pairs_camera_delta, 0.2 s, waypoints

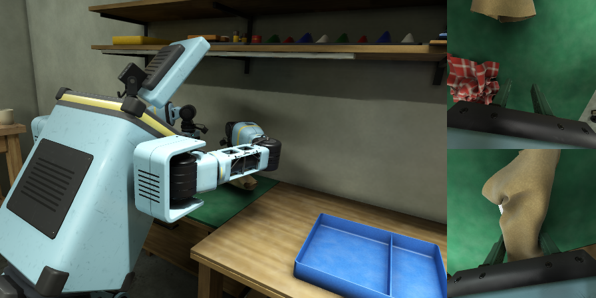R 42 118 1273, -4 96 26, 64 -18 75, 58. L -163 37 1354, -1 97 23, -57 19 -80, 41. Base. Camera 513, 5 -96 -27

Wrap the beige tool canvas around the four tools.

R: position x=+5 y=-15 z=+2 rotation rx=+0.1 ry=+0.0 rz=+0.0 grip=-10 | L: position x=+0 y=+0 z=+0 | base forward=+0 left=+0 turn_left=+0.0
